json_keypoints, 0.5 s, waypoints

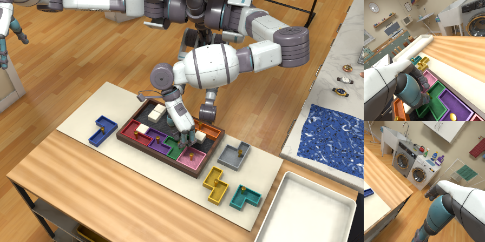R 714 -529 316, 0 0 -100, 100 0 0, 119, tips 21 -14 152, 30 130 154, 6 130 155. L 758 103 88, 1 0 -100, -52 -85 -1, 16, tips 21 -39 154, 34 -74 155, 9 -78 155. Base. Camera 1501 301 1092, -63 -16 -76, -27 96 2
{"right": {"points": [714.1, -529.4, 436.3, 644.7, -529.4, 316.3, 783.7, -529.5, 316.4], "thumb": [21.3, -13.6, 151.9], "index": [29.9, 129.6, 153.6], "middle": [5.7, 130.3, 154.5]}, "left": {"points": [756.0, 102.8, 207.8, 748.2, 87.5, 87.7, 767.1, 118.2, 88.0], "thumb": [21.2, -39.2, 153.7], "index": [34.5, -73.8, 154.7], "middle": [9.0, -77.7, 155.1]}, "base": [0.0, 0.0, 0.000]}

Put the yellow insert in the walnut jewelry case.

{"right": {"points": [714.3, -529.3, 436.2, 644.9, -529.3, 316.2, 783.9, -529.4, 316.2], "thumb": [21.2, -13.5, 151.9], "index": [30.0, 129.5, 153.6]}, "left": {"points": [868.4, 262.7, 206.4, 864.0, 239.0, 86.5, 872.1, 285.8, 86.3], "thumb": [21.2, -34.2, 153.7], "index": [33.5, -82.1, 154.7], "middle": [9.0, -81.6, 154.1]}}
